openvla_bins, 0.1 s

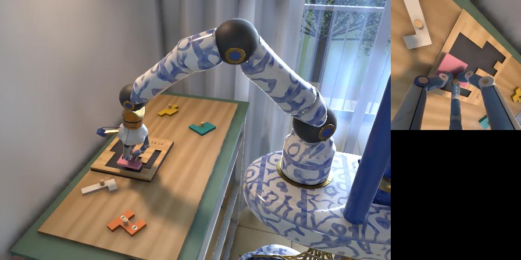R -206 76 1056, -16 65 74, 28 -69 66, 10, tips 0 -14 145, 10 5 144, -11 6 145. Base. Camera 729, -2 -83 -56

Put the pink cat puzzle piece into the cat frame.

126 128 134 126 126 127 0 128 128 128 128 128 128 128 128 128 128 128 128
